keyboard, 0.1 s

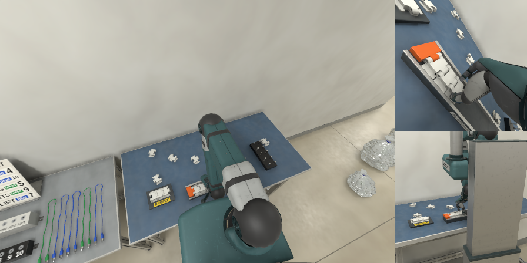R 58 1015 363, 15 99 8, -48 0 88, 24, tips 16 20 124, 14 73 126, 7 45 63. Base. Camera 1924, 0 79 61, 100 0 0

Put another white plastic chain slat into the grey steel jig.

> x15 thumb -1 -3 0 index 0 2 0
